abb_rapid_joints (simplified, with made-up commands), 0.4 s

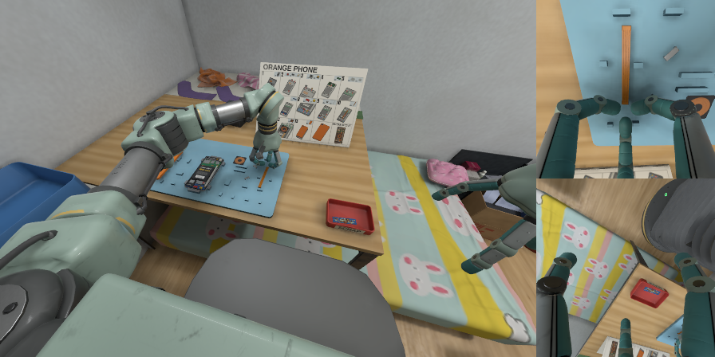R joints 113 67 -86 130 -113 130 109, 334 -309 197, 0 0 -100, 0 100 0, 142, tips 0 -82 147, 71 41 147, -71 41 147. L joints 83 27 -81 81 -136 116 134, 570 148 30, -1 0 -100, -49 87 1, 17, tips 0 17 132, 14 -8 133, -14 -8 132. Torso joints 245. Base. Camera 101 19 499, 64 17 -75, 26 -97 0
T_ROB_R: MoveAbsJ [113.0,67.0,-85.5,129.9,-113.2,130.0,109.2], v10, fine, tool0;
T_ROB_R: g_MoveTo 142.1;
T_ROB_R: Set_thumb [0.0,-81.8,146.7];
T_ROB_R: Set_index [70.7,40.8,146.7];
T_ROB_R: Set_middle [-70.7,40.8,146.7];
T_ROB_L: MoveAbsJ [82.9,26.5,-81.4,80.6,-135.7,115.8,134.4], v10, fine, tool0;
T_ROB_L: g_MoveTo 17.0;
T_ROB_L: Set_thumb [0.0,16.6,132.4];
T_ROB_L: Set_index [14.5,-8.1,132.7];
T_ROB_L: Set_middle [-14.1,-8.2,132.2];
Set_torso [245.3];
Set_base [0.0,0.0,0.0];

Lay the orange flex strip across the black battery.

T_ROB_L: MoveAbsJ [81.0,26.4,-81.5,80.3,-136.3,114.1,134.5], v40, fine, tool0;
T_ROB_L: g_MoveTo 16.8;
T_ROB_L: Set_thumb [0.0,16.5,132.4];
T_ROB_L: Set_index [14.4,-8.0,132.7];
T_ROB_L: Set_middle [-14.0,-8.2,132.2];
